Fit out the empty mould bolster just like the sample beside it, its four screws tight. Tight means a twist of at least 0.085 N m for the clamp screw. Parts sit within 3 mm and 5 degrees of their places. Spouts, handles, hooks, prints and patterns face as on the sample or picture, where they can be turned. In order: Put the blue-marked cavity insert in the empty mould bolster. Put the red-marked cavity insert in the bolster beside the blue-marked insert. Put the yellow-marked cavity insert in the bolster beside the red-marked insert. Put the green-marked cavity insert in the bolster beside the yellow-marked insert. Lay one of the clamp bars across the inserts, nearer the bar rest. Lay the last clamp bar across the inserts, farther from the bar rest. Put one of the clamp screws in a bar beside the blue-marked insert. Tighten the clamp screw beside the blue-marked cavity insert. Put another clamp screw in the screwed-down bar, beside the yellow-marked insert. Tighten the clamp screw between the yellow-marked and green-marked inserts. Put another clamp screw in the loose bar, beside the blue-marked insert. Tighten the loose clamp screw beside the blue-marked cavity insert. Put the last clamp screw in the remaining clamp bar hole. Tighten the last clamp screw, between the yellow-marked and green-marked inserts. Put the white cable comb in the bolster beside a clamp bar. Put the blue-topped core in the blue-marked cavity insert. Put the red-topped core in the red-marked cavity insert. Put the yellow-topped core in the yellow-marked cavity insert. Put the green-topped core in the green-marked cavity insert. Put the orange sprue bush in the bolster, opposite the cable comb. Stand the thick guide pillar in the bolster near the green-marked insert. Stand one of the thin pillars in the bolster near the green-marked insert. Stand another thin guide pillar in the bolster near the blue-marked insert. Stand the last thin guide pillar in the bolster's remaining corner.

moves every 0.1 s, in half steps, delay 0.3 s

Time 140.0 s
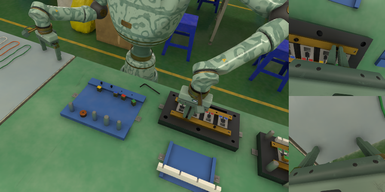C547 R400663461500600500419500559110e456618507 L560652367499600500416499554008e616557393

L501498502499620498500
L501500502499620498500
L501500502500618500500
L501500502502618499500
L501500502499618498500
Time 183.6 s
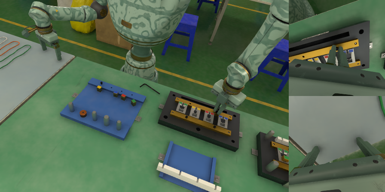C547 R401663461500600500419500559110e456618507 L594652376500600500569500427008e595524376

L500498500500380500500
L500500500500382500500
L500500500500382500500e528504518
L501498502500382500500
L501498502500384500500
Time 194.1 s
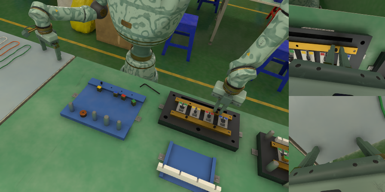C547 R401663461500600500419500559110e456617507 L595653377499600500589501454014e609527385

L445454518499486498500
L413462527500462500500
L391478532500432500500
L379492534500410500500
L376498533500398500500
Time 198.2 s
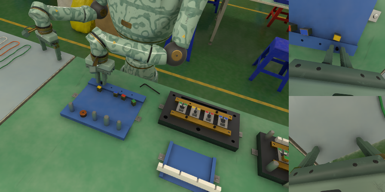C547 R401663461500600500419500559110e456618507 L471657412499600501406499535020e543608407

hold
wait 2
L500484500
L502464499
L507442499
L519430495500496500500
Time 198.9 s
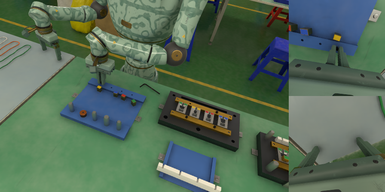C547 R401663461500600500419500559110e456618507 L471657412499600501406499535008e543608407

L547440487500486500500
L575456481500476500500
L584474479502470499500e575488471
L583488480500466497500e575490481
L578496481500464497500e578488487
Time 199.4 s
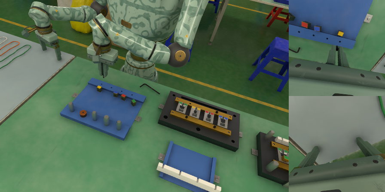C547 R400663461500600500419500559110e456618507 L478642410498600501404498529008e551605399

L577498480502462499500e579486491
L579500478502462499500e581484497
L578500481499464498500e581482500
L577500480499464498500e581476503
L577500480500464500500e582472507
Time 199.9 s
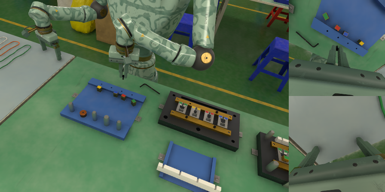C547 R400663461500600500420500559110e456618507 L499639404499600501400499496008e573601397

L577500480502464499500e581466510
L575500481502464499500e579460510
L575498481499464498500e577454511
L575500481499464498500e576448512
L577500480500464500500e576438512
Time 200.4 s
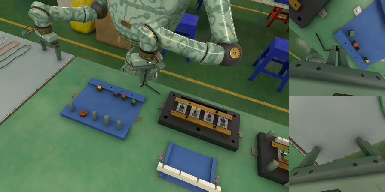C547 R401663461500600500419500559110e456617507 L520639398499600501407499463008e595593399

L577500480500464500500
L577500480499464498500
L575500481500466497500
L565500484500472500500e541408496
L554502486500476500500
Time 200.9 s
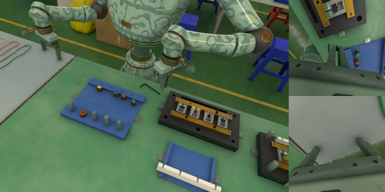C547 R401663461500600500419500559110e456618507 L541640393499600500425500433008e615575401

L549504487500478500500e518424490
L549508487500482500500e523460518
L557514486500486500500e537512566
L559518487499490498500e535546588
L546522490e519550573
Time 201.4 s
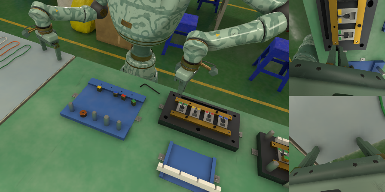C547 R401663461500600500419500559110e456618507 L557640388499600500444500417008e623555401

L525522495e506536542
L506516498e502516514
L500508500e500506503
Le498504501
hold
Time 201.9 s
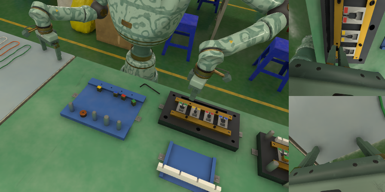C547 R401663461500600500420500559110e456618507 L568646386500600500449500414008e628564416

hold
L500502500501498502500
L500506500504498502500
L501508502
L500508503
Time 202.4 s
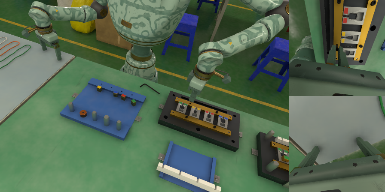C547 R401663461500600500419500559110e456617507 L568646386500600500449500414008e628565416

L498508501
L500510500
L500510500
L500510500
L500510500
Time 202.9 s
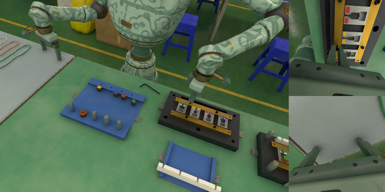C547 R401663461500600500419500559110e456617507 L568649386499600502450501414008e627566416

L501510502
L500508500
hold
hold
L501500502497550500500
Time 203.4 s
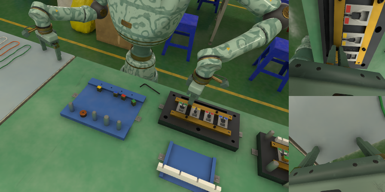C547 R401663461500600500419500559110e456617507 L568652386499600501450501414008e627567416

L501500502497600500500
L500500500497616500500
L500500500500618500500
L501500502500618500500
L501500502500618500500
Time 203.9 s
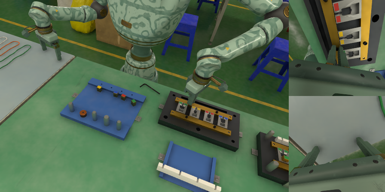C547 R401663461500600500419500559110e456617507 L568652386499600500416499446008e627563412

L501500502499618498500
L501500502499618498500e485468463
L501500502500620497500e493486482
L501500502500618497500e500502500
L501500502500618500500e497498497
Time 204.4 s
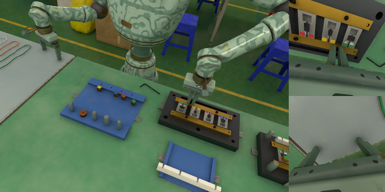C547 R401663461500600500419500559110e456617507 L568652386499600499414499551008e624553402

L501500502500620500500e497498497
L501500502499618498500e499500498
L501500502499618498500e499500498
L501500502500618500500e502506506
L501500502500618500500e502510509
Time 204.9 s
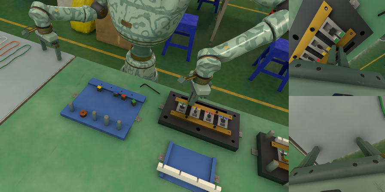C547 R400663461500600500420500559110e456617507 L568652386499600500508500600008e623552401

L501500502499620498500e499500498
L501500502499618498500e499500498
L501500502500620500500e501500502
L501500502500618500500e497498497
L501500502499618498500e500500500
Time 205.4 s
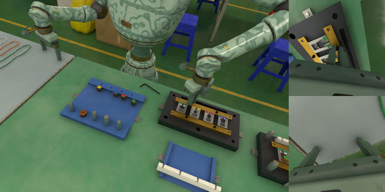C547 R400663461500600500419500559110e456617507 L568652386499600500593501537008e624553401

L501500502499618498500e499500498
L501500502500608500500e501500502
L501500502502590499500e498496494
L501500502502554499500
hold
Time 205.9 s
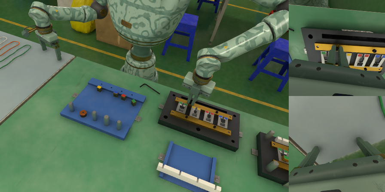C547 R401663461500600500419500559110e456618507 L568652386499600499575500434008e624553401

hold
hold
L501500502500452500510
L501500502501402502507
L502500499501380502500e514536538
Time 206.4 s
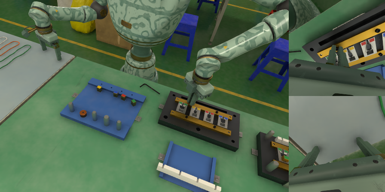C547 R401663461500600500419500559110e456618507 L568652386499600500550500414008e623552400

L503500500502380499500
L500498500500380500500e508536538
L500498500500380500500
L502500499500382500500e504536536
L500500500500382500500
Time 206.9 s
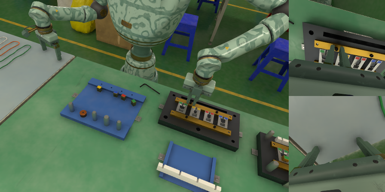C547 R401663461500600500419500559110e456617507 L568652386499600500599501487015e626560410

L500498500500380500500
L500498500500382500500e499532533
L500498500500382500500
L500498500500380500500e495534531
L500498500500382500500
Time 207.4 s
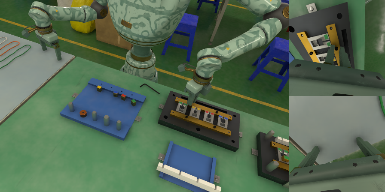C547 R401663461500600500419500559110e456617507 L568652386499600500556501583015e627569419

L500500500500382500500
L500500500500382500500e490532529
L500500500500380500500
L500500503500380500500
L500500500500382500500e486530527
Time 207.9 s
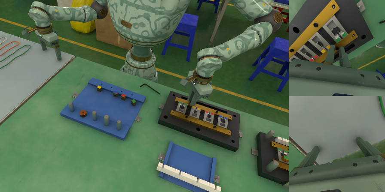C547 R401663461500600500419500559110e456618507 L568652385499600500450500587015e625578427

L500500500500382500500
L500500500500382500500
L500498500500380500500e482530528
L500500500498384501500
L500500503498394501500
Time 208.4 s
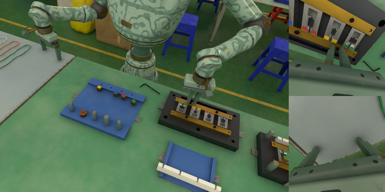C547 R401663461500600500419500559110e456617507 L568652386500600500400500494015e621585433

L500500500500410500500
L500500500500446500500
hold
hold
hold
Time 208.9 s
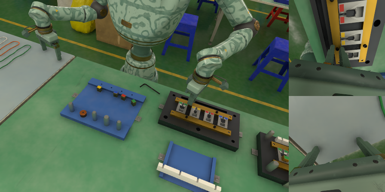C547 R401663461500600500419500559110e456617507 L568652386499600500447499415015e617591439

L500498500500550500485e508492491
L500498500500600500500
L500500500500618500500e519472476
L501500502502618499500
L501500502502618499500e518472475
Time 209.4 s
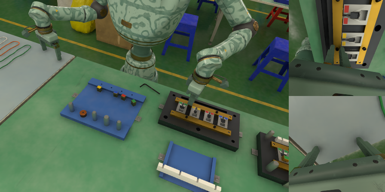C547 R401663461500600500420500559110e456618507 L568652385499600499430499429009e619589437

L503500503500620500500
L503500503499620498500
L503500503500620497500e512472471
L503500503500618497500
L504500502502618499500
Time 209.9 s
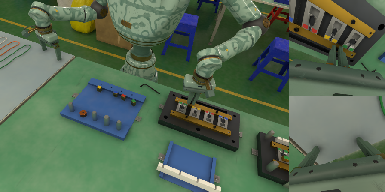C547 R400663461500600500419500559110e456617507 L568652385498600499405499531008e624581430

L504500502502620499500e508470469
L504500502500620497500
L504500502499618498500
L504500502499620498500e505466469
L503500500499620498500
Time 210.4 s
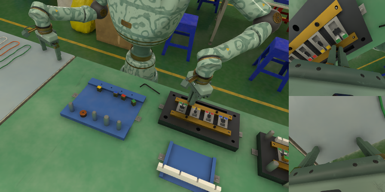C547 R400663461500600500419500559110e456618507 L567652386498600500486500599008e626574423

L503500500499620498500e500470469
L503500500499620498500
L503500500499618498500
L503500500499618498500e496464464
L503500500499618498500
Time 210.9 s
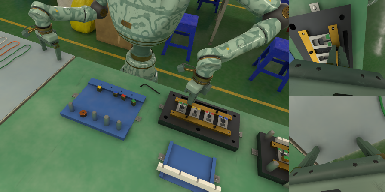C547 R401663461500600500419500559110e456618507 L568652386498600500583501556008e627565414

L502500499499618498500e490466464
L502500499499616498500
L502500499499606498500e490470469
L500500500499590498500
L500500500500554500500
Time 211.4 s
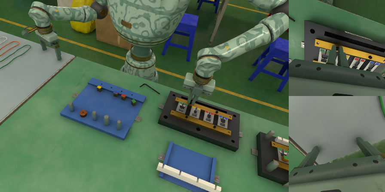C547 R401663461500600500419500559110e456617507 L568652386499600500587501451008e625555404

hold
L500500500500502500500
hold
L500500500500492500510
L500500500500450500507e508518519
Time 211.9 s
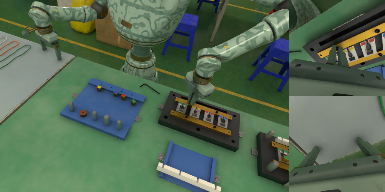C547 R401663461500600500419500559110e456618507 L568652386499600500550500414008e623551400

L500500500500406500500
L500498500500386500500
L501498502500382500500e512536539
L500500500500380500500
L500500500500380500500e507540539
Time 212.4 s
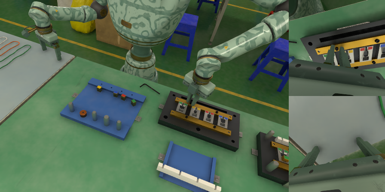C547 R401663461500600500419500559110e456617507 L568652386499600500584501445015e625556405

L501500502500382500500
L501498502500382500500
L500498500500382500500e500532531
L500500500500382500500
L500500500500382500500
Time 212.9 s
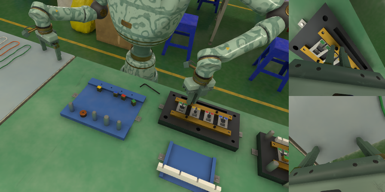C547 R401663461500600500419500559110e456618507 L568652386499600500586501551015e627566415

L500498500500380500500e495532531
L500498500500380500500
L498500501500380500500e490532529
L500500500500382500500
L500500500500382500500e489532527
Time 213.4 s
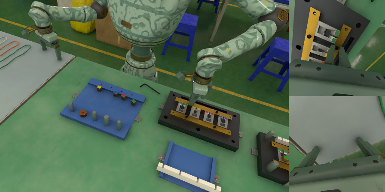C547 R401663461500600500419500559110e456618507 L568651386499600500492500600015e626574424

L501500502500382500500
L500500500500382500500e486530527
L500500500500380500500
L500500500500382500500
L500498500500380500500e482530525
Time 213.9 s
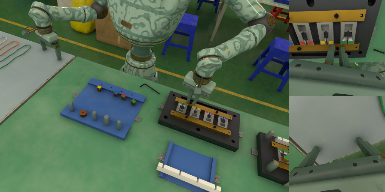C547 R401663461500600500419500559110e456618507 L568652386499600500407499537015e623583431

L500500500500382500500
L498500501500394500500
L500500500500410500500e483522520
L500500500498446501500
hold
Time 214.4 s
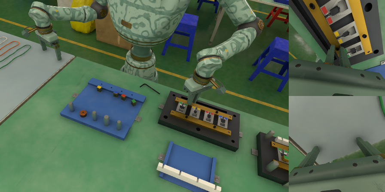C547 R401663461500600500419500559110e456618507 L568652386499600500425500434015e618590437

L500498500500498500500
hold
L500500500
L501500502500510500485
L500500503500550500500
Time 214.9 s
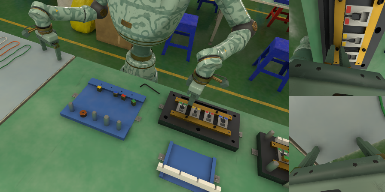C547 R401663461500600500419500559110e456617507 L568652386499600500450499413015e617592439

L500500503500594500500e517478480
L500500503500616500500
L500500503502620499500e519472476
L503500503502620499500
L503500503500620497500
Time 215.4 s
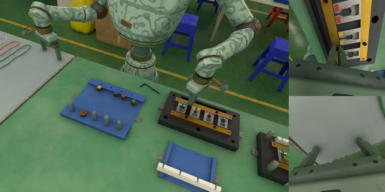C547 R401663461500600500420500559110e456618507 L568652385499600500416499445008e620588436

L503500503500620497500e515472474
L503500503502620499500
L503500503502620499500
L504500502500620497500e512470471
L504500502500620497500
